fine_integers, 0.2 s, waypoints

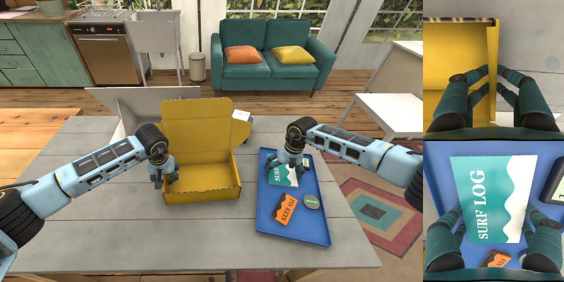R 514 -317 797, 0 0 -100, -26 -97 0, 102, tips 18 -58 131, 19 60 131, -19 60 130, -19 -58 130. L 507 122 830, 14 0 -99, 0 100 0, 2, tips 18 9 131, 19 -10 131, -19 -10 131, -19 9 130. Base. Head -6 46. Camera 121 4 1393, 70 -8 -71, -10 -99 1
51420,-31719,79656,31132,-4086,67,10240,1826,-5850,13116,1857,6010,13088,-1857,5986,13018,-1857,-5813,13042,50723,12189,82960,75,30012,24,245,1826,855,13071,1857,-1010,13090,-1857,-988,13073,-1857,890,13043,0,0,0,-1006,8003

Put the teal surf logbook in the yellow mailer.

51432,-31735,79589,31112,-4083,46,8389,1828,-3507,13271,1857,2542,13294,-1857,2413,13233,-1857,-2658,13268,50740,12191,82927,63,30012,15,0,1826,-1650,11568,1857,2796,10250,-1857,2713,10230,-1857,-2685,10336,-13,1,1,-999,8003
